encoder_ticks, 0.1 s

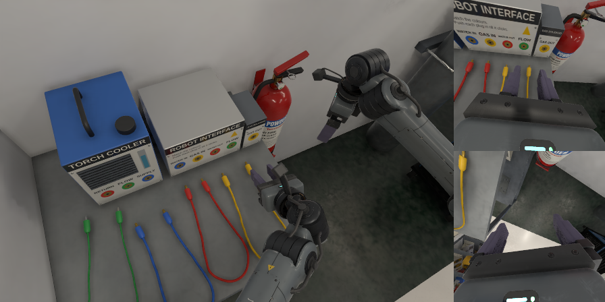R joints 39 -7 -13 71 15 -109 144, 616 -120 151, 1 3 -100, 59 -81 -2, 94. L joints 49 42 -88 107 11 -60 -106, 572 118 123, 83 -9 -55, -11 -99 0, 36. Torso joints 548. Base. Camera 341 380 774, 44 -27 -86, -45 -89 6
2488,1971,1898,2850,2216,803,3689,94,2604,2525,1051,3270,2177,1368,846,36,548,0,0,2048

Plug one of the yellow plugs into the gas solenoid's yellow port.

2489,1972,1898,2850,2215,803,3689,94,2602,2506,1044,3230,2186,1389,846,36,547,0,0,2048
